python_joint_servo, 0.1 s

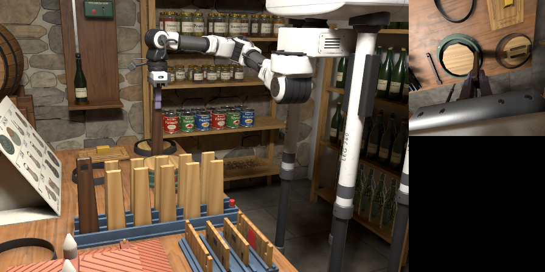R joints 94 103 -79 111 -76 96 19, 599 -277 233, 1 -4 -100, -1 -100 4, 12. Torso joints 665. Base. Camera 893 978 502, -34 -90 -29, -94 35 2
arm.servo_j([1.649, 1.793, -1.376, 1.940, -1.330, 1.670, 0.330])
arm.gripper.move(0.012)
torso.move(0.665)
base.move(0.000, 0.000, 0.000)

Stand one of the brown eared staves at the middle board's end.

arm.servo_j([1.642, 1.791, -1.396, 1.974, -1.355, 1.654, 0.364])
arm.gripper.move(0.000)
